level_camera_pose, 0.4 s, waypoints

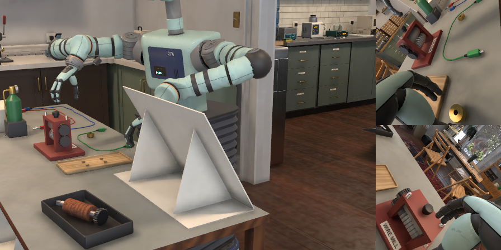R -425 320 1623, 2 100 -2, -65 0 -76, 61, tips 13 2 104, 18 76 105, 3 76 105. L -154 447 1484, 0 100 0, 99 0 -15, 50, tips 13 -7 104, 18 -70 105, 4 -70 105. Base. Camera 496, 0 25 97, 100 0 0
R394580656502600498435500424061t500500500i500500500m500500500 L461612621500600500599500485050t500500500i500500500m500500500 B500500500

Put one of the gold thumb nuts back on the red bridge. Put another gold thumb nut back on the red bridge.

R404582678502600499474500403061 L462612621500600500599500485050m500499500
